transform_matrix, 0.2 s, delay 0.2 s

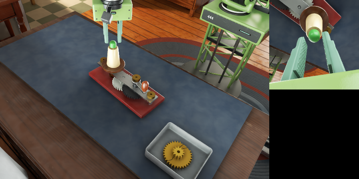R 905 -55 186, 0 0 -100, 80 -59 0, 31. Camera 1302 413 606, -51 -46 -73, -71 71 5
matrix: 0.594 0.804 0.001 0.905 0.804 -0.594 -0.001 -0.055 0.000 0.001 -1.000 0.186; gripper: 0.031

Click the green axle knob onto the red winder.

matrix: 0.594 0.804 0.001 0.905 0.804 -0.594 -0.001 -0.054 0.000 0.002 -1.000 0.260; gripper: 0.079
